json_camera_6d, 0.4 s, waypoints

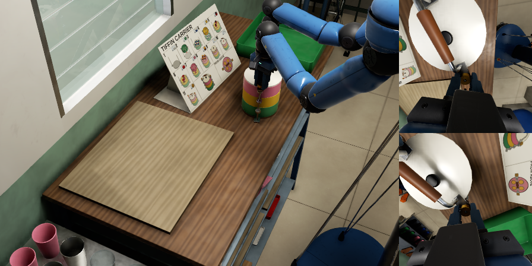R 268 -305 1924, 0 73 68, -72 -48 51, 25. L 233 -185 1796, -1 73 68, 72 48 -51, 25. Base. Camera 2122, 0 -73 -68
{"right": {"position": [0.268, -0.305, 1.924], "rotation": [-0.696, 0.486, -0.528, -0.718, -0.476, 0.508], "gripper": 0.025}, "left": {"position": [0.233, -0.185, 1.796], "rotation": [0.698, -0.484, 0.529, 0.716, 0.478, -0.508], "gripper": 0.025}, "base": [0.000, 0.000, 0.000]}

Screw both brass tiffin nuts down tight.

{"right": {"position": [0.268, -0.305, 1.923], "rotation": [-0.720, 0.470, -0.510, -0.694, -0.493, 0.526], "gripper": 0.040}, "left": {"position": [0.232, -0.186, 1.796], "rotation": [0.717, -0.470, 0.514, 0.697, 0.491, -0.523], "gripper": 0.040}, "base": [0.000, 0.000, 0.000]}
